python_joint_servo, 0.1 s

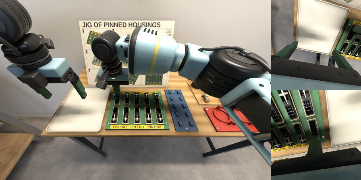R joints 130 -2 -87 76 93 -93 -103, 515 81 32, 1 1 -100, 0 100 1, 0. L joints 145 54 -88 120 -71 99 68, 433 233 116, 0 0 -100, 0 -100 0, 110. Torso joints 263. Base. Head 0 48. Camera 235 0 356, 68 0 -74, 0 -100 0
right.servo_j([2.266, -0.029, -1.519, 1.320, 1.623, -1.630, -1.794])
right.gripper.move(0.000)
left.servo_j([2.525, 0.941, -1.532, 2.102, -1.247, 1.730, 1.193])
left.gripper.move(0.110)
torso.move(0.263)
base.move(0.000, 0.000, 0.000)
head.move(0.001, 0.830)

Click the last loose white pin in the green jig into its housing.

right.servo_j([2.270, -0.033, -1.542, 1.317, 1.629, -1.618, -1.794])
left.servo_j([2.524, 0.940, -1.533, 2.099, -1.248, 1.730, 1.190])
head.move(0.000, 0.830)
